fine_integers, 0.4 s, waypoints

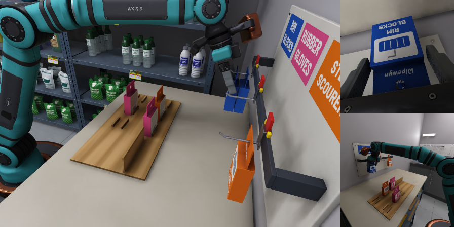R 921 -227 223, 42 -19 -89, 40 91 -1, 84. Camera 643 -777 481, 14 82 -55, 99 -12 6
92073,-22737,22271,5488,26114,-1426,8367

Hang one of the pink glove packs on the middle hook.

90223,-21923,22470,5483,26101,-1436,8367
